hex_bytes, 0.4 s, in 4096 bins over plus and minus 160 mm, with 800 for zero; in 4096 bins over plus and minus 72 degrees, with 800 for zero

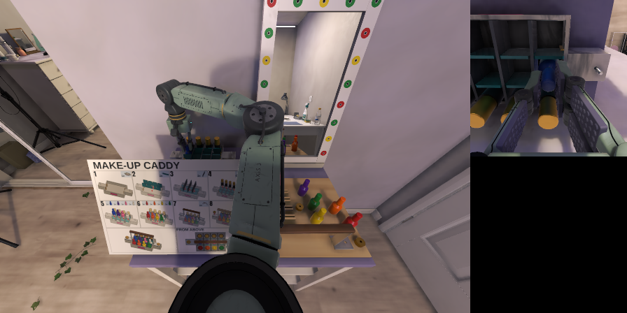R -217 461 543, 2 100 0, -100 2 1, 16. Base. Camera 553, 0 70 72, 100 0 0

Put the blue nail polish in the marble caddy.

800803801800800800C82800800800
